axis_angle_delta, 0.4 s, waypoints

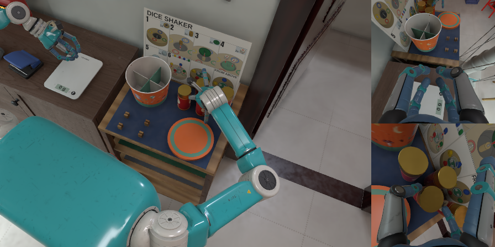R 571 -107 128, 47 34 -81, 57 -82 -1, 59, tips 0 -37 123, 97 0 108, 0 35 123, -97 0 108. L 418 353 240, 21 -67 -71, -53 -69 50, 20, tips 0 17 123, 17 0 123, 0 -17 123, -17 0 124. Camera -47 -351 1150, 41 21 -88, 51 -86 3

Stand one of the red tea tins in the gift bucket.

right position: 0.0 0.0 -1.3; rotation: -0.24 0.30 -0.93 0.5; gripper: 3.3; thumb: 0.0 1.0 -0.1; index: 0.0 0.0 0.0; middle: 0.0 -1.0 0.0; ring: 0.1 0.0 0.0
left position: 0.0 0.0 0.0; gripper: 2.0; index: 0.0 0.0 0.0; middle: 0.0 0.0 0.0; ring: 0.1 0.0 0.0
